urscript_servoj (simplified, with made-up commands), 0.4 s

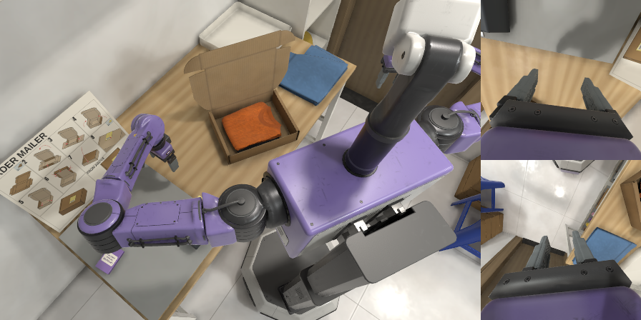R joints 87 103 97 131 -49 -114 92, 339 -403 1048, 0 0 -100, 44 90 0, 45. L joints 83 76 77 106 -73 -85 -3, 453 376 900, 0 0 -100, 86 51 0, 85. Torso joints 818. Base. Camera -114 325 1867, 42 -18 -89, -40 -91 -1
right: servoj([1.5115, 1.8047, 1.7003, 2.2944, -0.8596, -1.9818, 1.6047])
right: rq_move(134)
left: servoj([1.4496, 1.3232, 1.3520, 1.8573, -1.2674, -1.4859, -0.0519])
left: rq_move(24)
set_torso([0.818])
set_base([0.000, 0.000, 0.0000])

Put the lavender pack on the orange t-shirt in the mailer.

right: servoj([1.5113, 1.8053, 1.6990, 2.2953, -0.8626, -1.9790, 1.6034])
left: servoj([1.4556, 1.6516, 1.3076, 1.9386, -1.2897, -1.4355, -0.2779])
